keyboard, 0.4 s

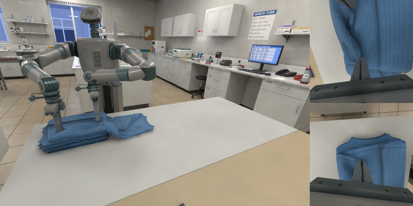R -512 477 718, 0 100 0, -23 0 97, 5. L -335 457 815, 15 94 -31, -40 34 85, 2. Base. Camera 555, 1 38 92, 100 -4 0

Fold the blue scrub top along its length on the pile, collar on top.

R> r4 s1 x3 L> r1 z2
